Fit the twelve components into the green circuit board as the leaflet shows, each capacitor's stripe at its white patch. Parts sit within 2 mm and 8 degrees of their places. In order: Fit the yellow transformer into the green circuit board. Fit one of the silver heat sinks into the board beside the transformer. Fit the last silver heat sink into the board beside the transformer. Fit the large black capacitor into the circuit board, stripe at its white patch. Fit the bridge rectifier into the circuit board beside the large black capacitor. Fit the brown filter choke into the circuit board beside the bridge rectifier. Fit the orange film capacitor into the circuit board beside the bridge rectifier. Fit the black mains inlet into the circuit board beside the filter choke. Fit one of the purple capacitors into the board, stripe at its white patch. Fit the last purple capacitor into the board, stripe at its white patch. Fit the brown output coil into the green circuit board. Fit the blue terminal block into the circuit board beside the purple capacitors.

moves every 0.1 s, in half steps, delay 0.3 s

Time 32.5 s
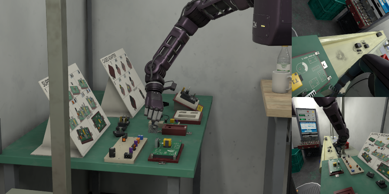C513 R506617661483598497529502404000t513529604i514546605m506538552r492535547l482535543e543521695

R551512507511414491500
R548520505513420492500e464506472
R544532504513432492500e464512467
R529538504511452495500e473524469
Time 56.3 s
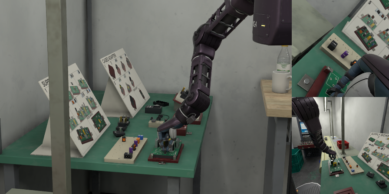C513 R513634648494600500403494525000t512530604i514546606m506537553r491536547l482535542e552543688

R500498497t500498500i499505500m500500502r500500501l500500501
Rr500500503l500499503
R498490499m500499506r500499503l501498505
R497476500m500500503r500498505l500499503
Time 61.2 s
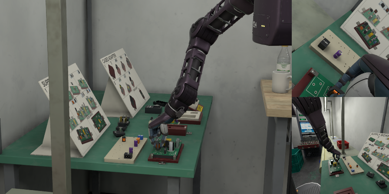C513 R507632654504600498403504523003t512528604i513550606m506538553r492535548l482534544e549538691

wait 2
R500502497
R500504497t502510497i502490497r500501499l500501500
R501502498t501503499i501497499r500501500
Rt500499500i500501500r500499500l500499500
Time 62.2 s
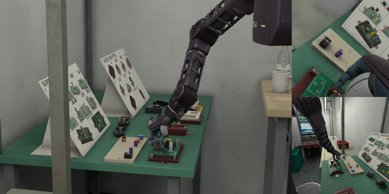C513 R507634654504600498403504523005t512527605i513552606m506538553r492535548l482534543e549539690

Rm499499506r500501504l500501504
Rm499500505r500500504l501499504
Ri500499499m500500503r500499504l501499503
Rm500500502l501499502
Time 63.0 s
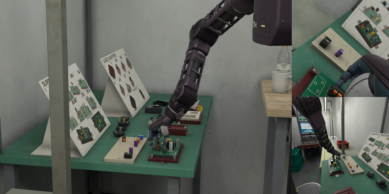C513 R507634654504600498403504523011t512522605i513556605m505536560r492534555l482533549e549539690

R500474500
R491460513502500504500
R474458540503498510500
R458466569504496515500t500504500i500498500
R445482591505496521500t501508498i501494499m500501499r500500498l500500499e509472519
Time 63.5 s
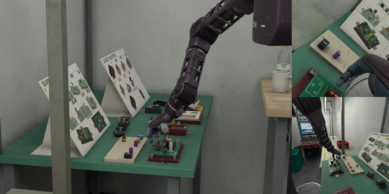C513 R506629656503600499403503523011t512522605i513556605m505536562r492534555l482533550e550536692

R440498597506496522500t501500500i500500501m500501500r500499500l500500501
R444512588505496521500t500497500i500502500r500500501
R460524563504498515500m500500501l500500501
R482534532
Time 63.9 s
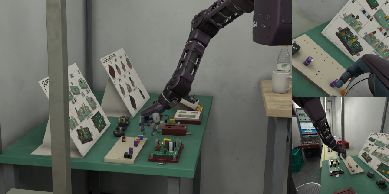C513 R495625673490599502403490520005t513527604i513553605m505537561r492534554l482533549e552531696

R495530511
hold
hold
hold
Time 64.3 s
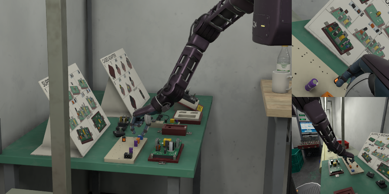C513 R490631681484599503403483519011t513523604i513556605m505537562r492534556l482533551e552534694

R501506498
R500512497499500502500
R500516497
R500516497t500505500i500497500
R501512498
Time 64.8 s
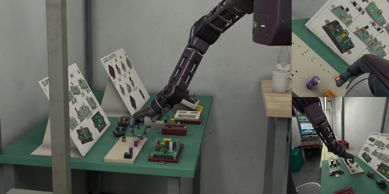C513 R490633682483599503403483519011t513523604i513556605m505537562r492534556l482533551e552537692

R501506498i500497500
R501502498t500504500i500497500
Rt500504500i500497500
Ri500497500
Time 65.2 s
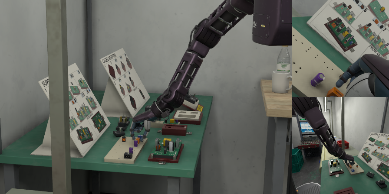C513 R490636682483598503403482519006t513527604i513554605m505537562r492534556l482533551e552540691

Rt500504500i500496500
Rt500502499i500497499r500500499
Rt501507498i501493498m500500498r500500498l501500498
Rt501511496i502489496m500500497r500500497
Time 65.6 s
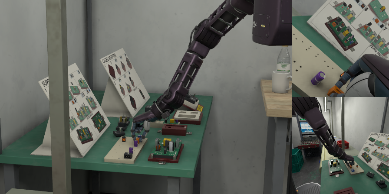C513 R490636682483598503403482519002t513530605i513551605m505537562r492534556l482533551e552540690

R500490497i502490496l501500498
R500472497t501512496i502490496m500500497r500500498l501500498
R509452487496498502500r500500498
R527436470488498503500i501490497m500500497r500500498l500500498e518446537
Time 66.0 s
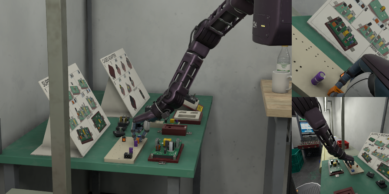C513 R490635681483598503403482519000t513531604i513549605m505537560r492534553l483533549e552539691

R551440443479496505500r500500498l500500498e524452535
R572460414477496505500e528474523
R586482394485496504500m500500498r500500498l500500498e523504506
R590496385499500504500e514530490
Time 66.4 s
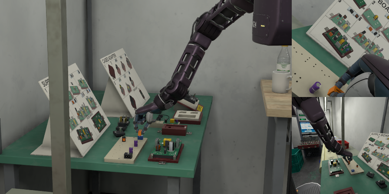C513 R495624675481598495404482519000t513531604i513550605m506537557r492534551l483533546e555530697

R585510388513502499500m500500498r499500498l500501498e504554473
R574528400522504496500e498574454
R551540428522504496500m500501498r500501499
R527546463514504498500
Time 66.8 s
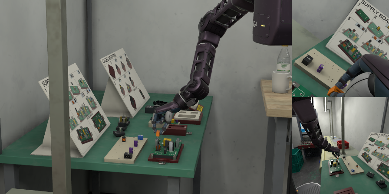C513 R512622654479597493404480519000t512531604i513550605m506537555r492534549l482533544e558535696

R509536487
R502518497503500500500
Rr499501499l500501499
hold
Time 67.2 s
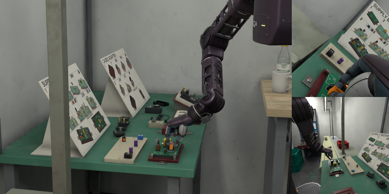C513 R519630645480598504404480519000t512531604i513550605m506538553r492535548l482534543e558545689

hold
R498500499496502492500
R496502499494504484500
R496502499497504488500
R497502498499502494500
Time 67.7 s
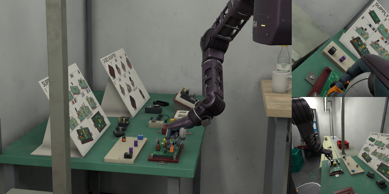C513 R519631645480598504404480519000t512531604i513550605m506538553r491535547l482535543e558547688

R500504497
hold
R501504498
R501506498
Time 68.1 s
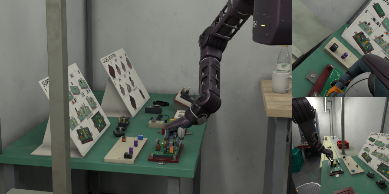C513 R519632645488599502403488522000t512531604i513550605m506538553r491535547l482535543e557546688

hold
hold
hold
R501498498
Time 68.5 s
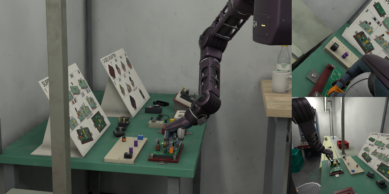C513 R519632645488599502403488522000t512531604i513550605m506538553r491535547l482535543e557546688

R501494498
R498494499
hold
hold
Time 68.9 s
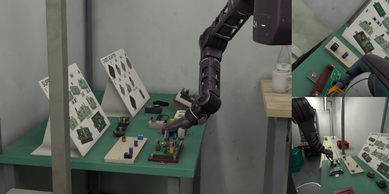C513 R519632645488599502403488522000t512531604i513550605m506538553r491535547l482535543e557546688

hold
R501500498
R501502498500502500500
R502504497
R500504497
R500504497
R501504498t503511496r500501500
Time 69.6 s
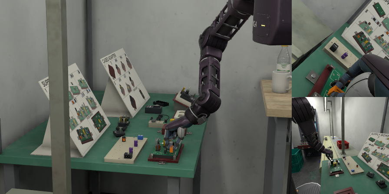C513 R519632645488599502403488522000t512531604i513550605m506538553r491535547l482535543e557546688

R501504498
hold
hold
hold
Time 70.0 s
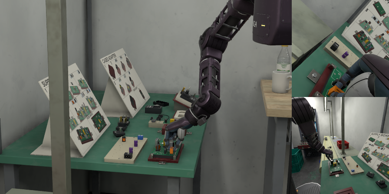C513 R519633645488599502403488522000t513531604i513550605m506538553r491536547l482535543e557546688

R501502498500498500500
R498504499t501508497i501492497
Rt500503499i500497499
Rt500499500i500501500
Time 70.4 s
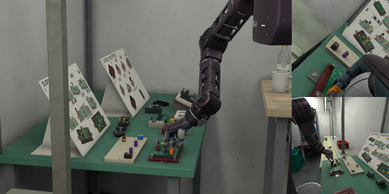C513 R519633645488599502403488522000t513531604i513550605m506538553r491536547l482535543e557546688

R498498499t500498500i500503500
hold
hold
Ri500499500
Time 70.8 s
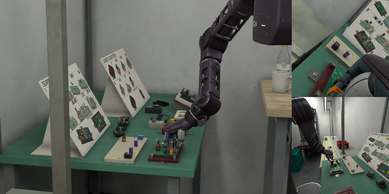C513 R519633645488599502403488522002t513530604i513551605m506538553r491536547l482535543e557546688

Rt500498500i500499500m500500503r500500502l500498502
Rm500499506r500498505l500499504
Rm500499503r500499503
Ri500501500m500499505r500499505l500500502
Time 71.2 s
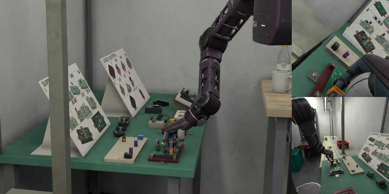C513 R519633645488599502403488522004t513528604i513553605m506538553r491536547l482535543e557546688

R500490497500498500500m500500504r500499504l500500501
R497476498500494500500m499500504l500500501
R485472497502480501500l500500501
R471476496502460504500t499496500i499503500m500500501r500500501l500500501
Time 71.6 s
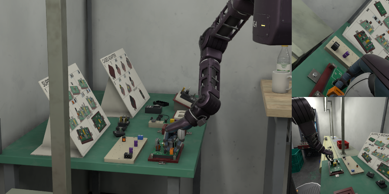C513 R519633645488599502403488522005t513527604i513552605m506537558r491535552l482534546e557546688

R455484495501442506500t499493500i499506500m500500501l501500501e480460520
R445490495499430504500t500493500l501500501e474458519
R440494494500424500500i500504500l500500501
R439496493501420496500l500500501
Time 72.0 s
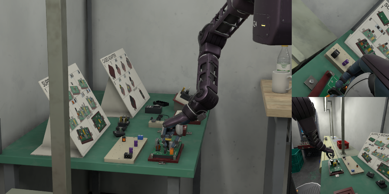C513 R516629645487599501401487507006t513526604i513554605m505537562r491534555l481533547e556542691

R437496495503418492500l500500501
R437498495508420489500
R437500492514420488500
R438502490517422487500l500500501e441514453
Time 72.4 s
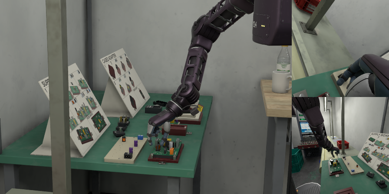C513 R504627643487599494411486457016t513519604i513559605m505537562r492534555l482533549e551535693

R443506491519428487500e441520441
R454510492521438488500
R467514491517456493500
R482522494511474498500
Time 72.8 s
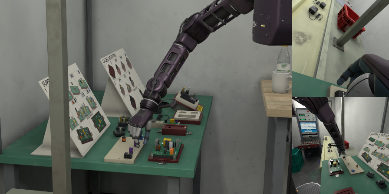C513 R491628642498600498448497415016t513519604i513559605m505537562r492534555l482533549e540535686

R492518497506488499500
R501508498
hold
hold
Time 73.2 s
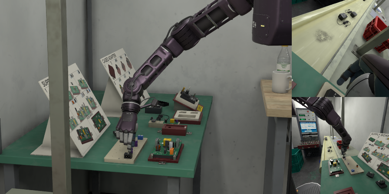C513 R484631641502600509479509403016t513519604i513559605m505537562r492534555l482533550e531539675

hold
R501504498
R501510498
R501516498
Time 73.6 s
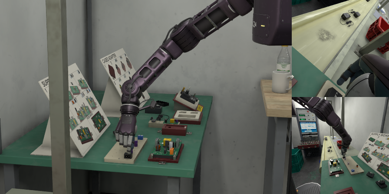C513 R484632641502599510481510402016t513519604i513559605m505537562r492534555l482533550e530540673

R501516498t500504500i500496500
R502512497
R501508498500500500500t500504500i500496500
Rt500504500i500496500
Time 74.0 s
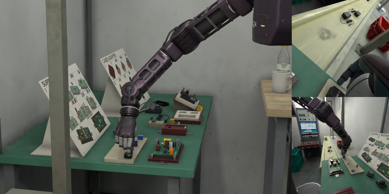C513 R483635642502599510481510402016t513519604i513559605m505537562r492534555l482533550e530542671

Ri500496500
Rt500503500i500496500
Rt500499500i500499500
Rt500504499i500496499
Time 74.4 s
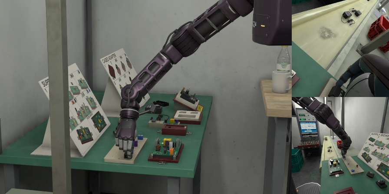C513 R483636641502599510481510402008t513524604i513554605m505537562r492534555l482533550e530544669

Rt500508497i501492497m500500497r500500498l501500498
Rt501512496i502489496
R503488500t501510497r500500497
R506472499t501510498m500500497l501500498
R527462504r500500498
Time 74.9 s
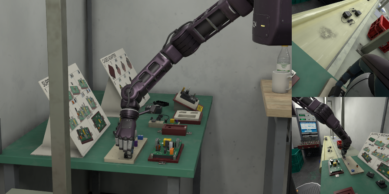C513 R483636642502599510481510402006t513526604i513552605m505537561r492534555l482533549e530544669

R565466509t501510497m500500497r500500498l500500498
R596476514499500502500m500500497r500500498l500500498
R610488518
R596502514499500502500m500500498r500500498l500500498
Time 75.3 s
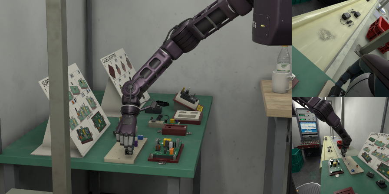C513 R485632642502599510481511402006t513526604i514552605m505537558r492534552l483533547e531540675

R563516508
R532518503m500501498r500501498l500501498
R513510499
hold
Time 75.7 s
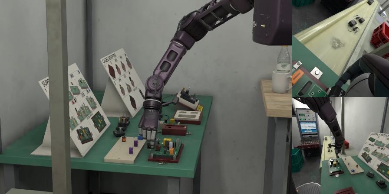C513 R504629646500600510480510402006t513526604i514552605m505537555r492534550l482533545e541532688

hold
Rt502510497r500501499l500501500
hold
R501502498498502503500
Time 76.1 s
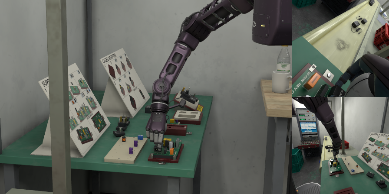C513 R509632646501600510481510402006t513526604i514552605m505538553r492534548l482534543e543533689

R500504500494506505500
R500504500
R501504498498502503500
R502504497
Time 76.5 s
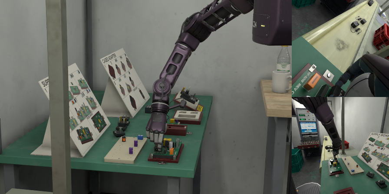C513 R509632646499600508479508402006t513526604i514552605m505538553r492535547l482535543e543534689

hold
R502502497
R501502498
hold
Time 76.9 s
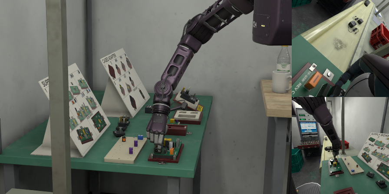C513 R509633646498600507478506403006t514526604i514552605m505538553r492535547l482535543e545535690

hold
hold
R502502497
R501504498t501508498i501492498r500501499
R501502498t500503499i500497499r500501500
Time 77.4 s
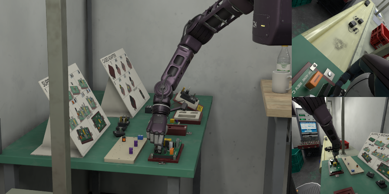C513 R509634647498600507478506403006t513526604i514552605m505538553r492535547l482535543e545536689

Rt500499500i500501500r500499500
Rt500498500i500501500r500499500
hold
R501498498
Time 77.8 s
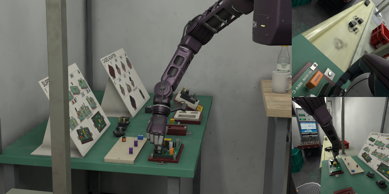C513 R509634647498600507478506403007t513526604i513552605m505538553r492536547l482535543e545536689

hold
hold
Ri500501500
hold
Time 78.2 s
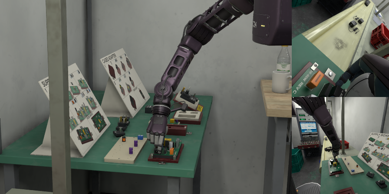C513 R509634647498600507478506403009t513524604i513554605m505538553r492535547l482535543e545536689

hold
Rt500499500i500501500m500499502r500500501l500500501
Rm500499505r500499503l501498503
Rt500498500i500502500m500498506l500499503
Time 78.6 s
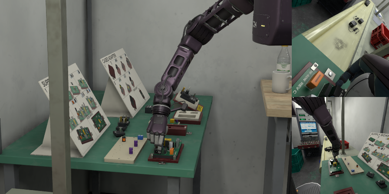C513 R509634647498600507478506403010t513524604i513555605m505538553r492535547l482535543e545536689

Rt500498501i499501500r500499505l500498504
Ri499501500m500499503l500499503
R501494498m500500502r500500503l501499503
R500478500500502500500m500500502r500500503
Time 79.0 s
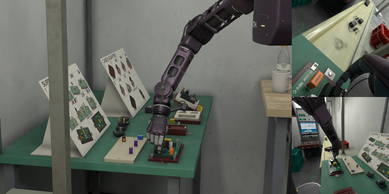C513 R509634647498600507478506403011t513523604i513556605m505536558r492534550l482534546e545536689

R490464510500506500500r500500502
R473462535498518499500l500500501
R454470558496532499500m500501501
R437480578493544500500
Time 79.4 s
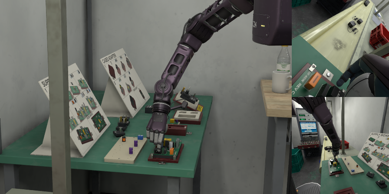C513 R508630648498600507476506403012t513521605i513557605m505535561r492534555l482533549e545533691

R429492589493548500500m500501501
R435502584494544501500
R446510569496538502500
R464522543497526500500
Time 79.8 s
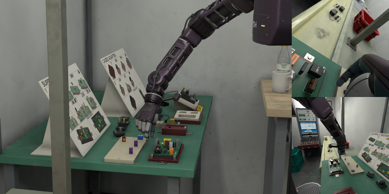C513 R498626660500600503454503411013t513521605i513557605m505536561r492534555l482533550e547531693

R482528522
R494518505502504501500
hold
R502500497
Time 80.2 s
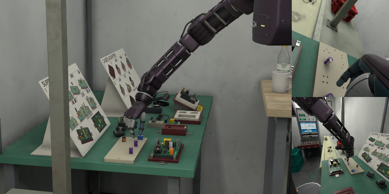C513 R488630673500600500435500424013t513521605i513557605m505536562r492534555l482533550e546538688

hold
R501500498500500500500
R501504498
R502508497
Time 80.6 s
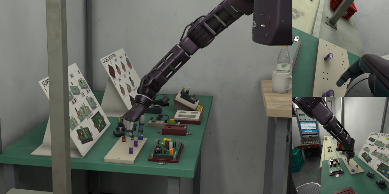C513 R488631673500600500434500425013t513521605i513557605m505536562r492534555l482533550e546539688

R502514497
R500518497t500503500i500498500
R500516497t500506500i500496500
R501510498i500496500
